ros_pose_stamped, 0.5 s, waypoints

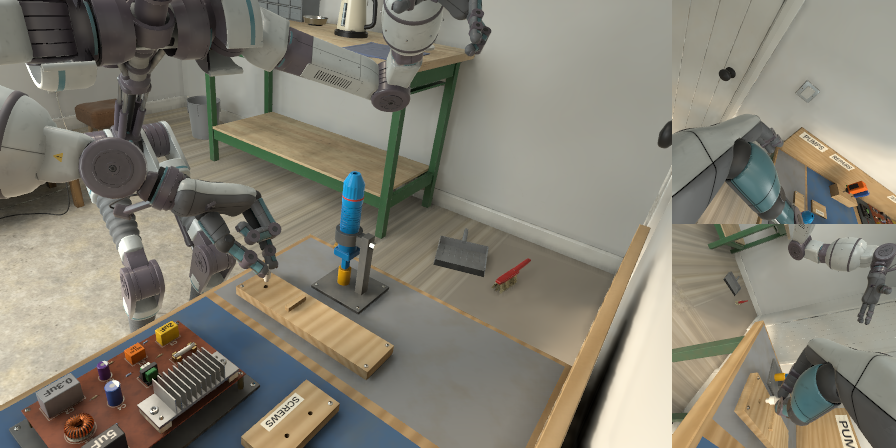R 706 -73 65, 68 23 -70, -15 97 17, 0, tips 21 47 154, 25 68 155, 9 55 84. L 667 300 401, 36 -84 -40, -83 -48 27, 119, tips 21 14 152, 30 -130 154, 6 -130 154. Camera 1217 -395 488, -64 58 -50, 64 77 8
right_pose: {position: {x: 0.7063, y: -0.0731, z: 0.0645}, orientation: {x: -0.037, y: 0.920, z: 0.108, w: 0.374}}
right_gripper: {position: 0.0000}
right_thumb: {thumb_x: 0.0212, thumb_y: 0.0473, thumb_z: 0.1535}
right_index: {index_x: 0.0249, index_y: 0.0682, index_z: 0.1552}
right_middle: {middle_x: 0.0088, middle_y: 0.0546, middle_z: 0.0839}
left_pose: {position: {x: 0.6669, y: 0.3003, z: 0.4012}, orientation: {x: 0.759, y: -0.353, z: 0.405, w: 0.367}}
left_gripper: {position: 0.1190}
left_thumb: {thumb_x: 0.0214, thumb_y: 0.0135, thumb_z: 0.1519}
left_index: {index_x: 0.0299, index_y: -0.1296, index_z: 0.1536}
left_middle: {middle_x: 0.0058, middle_y: -0.1301, middle_z: 0.1545}

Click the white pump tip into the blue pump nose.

right_pose: {position: {x: 0.7348, y: -0.0036, z: 0.2291}, orientation: {x: -0.037, y: 0.920, z: 0.108, w: 0.374}}
right_thumb: {thumb_x: 0.0215, thumb_y: 0.0524, thumb_z: 0.1522}
right_index: {index_x: 0.0256, index_y: 0.0631, index_z: 0.1538}
right_middle: {middle_x: 0.0088, middle_y: 0.0540, middle_z: 0.0845}
left_pose: {position: {x: 0.6669, y: 0.3005, z: 0.4011}, orientation: {x: 0.759, y: -0.353, z: 0.405, w: 0.366}}
